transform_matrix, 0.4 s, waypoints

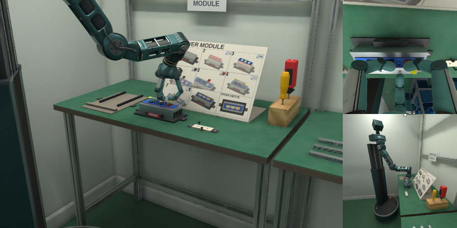R 451 142 864, -15 -16 -98, 25 -96 12, 22, tips 0 -19 136, 16 9 136, -17 10 137. Base. Camera 159 -1182 1303, 22 91 -34, 97 -24 -1
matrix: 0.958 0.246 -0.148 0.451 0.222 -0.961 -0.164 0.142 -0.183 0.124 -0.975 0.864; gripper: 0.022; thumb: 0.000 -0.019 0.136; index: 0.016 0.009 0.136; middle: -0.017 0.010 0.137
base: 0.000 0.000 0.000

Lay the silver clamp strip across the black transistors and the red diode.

matrix: 0.958 0.253 -0.134 0.450 0.229 -0.958 -0.171 0.143 -0.171 0.133 -0.976 0.860; gripper: 0.007; thumb: 0.000 -0.018 0.135; index: 0.013 0.007 0.135; middle: -0.014 0.008 0.135
